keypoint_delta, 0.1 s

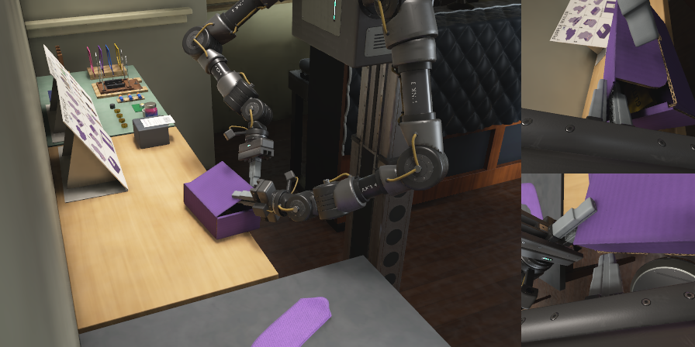R -24 761 1339, -4 76 -65, -60 50 62, 0. L -68 767 1275, -83 18 53, 30 94 14, 6. Base. Camera 1650, 0 48 88, 100 1 0

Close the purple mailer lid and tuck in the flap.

R473469518501512512502511513 L502506501499500499501509501
